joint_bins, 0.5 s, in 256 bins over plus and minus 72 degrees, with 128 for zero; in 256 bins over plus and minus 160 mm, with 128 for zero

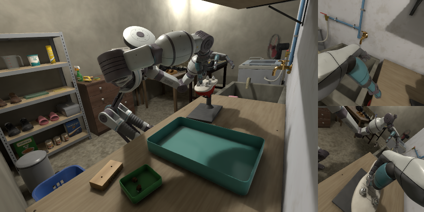R joints -18 115 69 110 133 -68 -44, 626 -236 224, 1 0 -100, 10 99 0, 5, tips 21 40 153, 24 76 155, 9 55 93. L joints 81 33 -7 113 55 -89 61, 797 208 221, 19 -71 -68, -97 -23 -3, 119, tips 21 13 152, 30 -130 154, 6 -130 154. Torso joints 288. Camera 648 -1241 467, -27 89 -37, 96 25 -8

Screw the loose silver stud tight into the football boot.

128 128 128 128 128 128 128 0 129 134 126 130 122 126 128 128 124 128 128 128 128 128 128 128 255 128 128 128 128 128 128 128 128 128 128
